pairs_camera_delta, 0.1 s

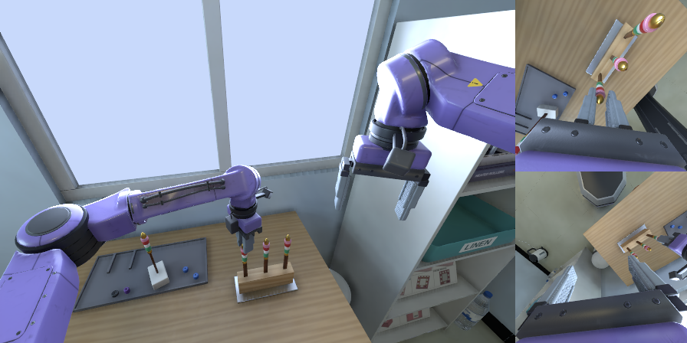R 202 61 386, 0 86 51, -97 -13 21, 94. L -35 204 603, 0 86 51, 57 42 -71, 21. Base. Camera 699, 0 -86 -51

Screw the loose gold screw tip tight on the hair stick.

R: position x=+0 y=+0 z=+0 | L: position x=+0 y=-1 z=+0 rotation rx=+0.0 ry=-30.8 rz=-18.3 | base forward=+0 left=+0 turn_left=+0.0
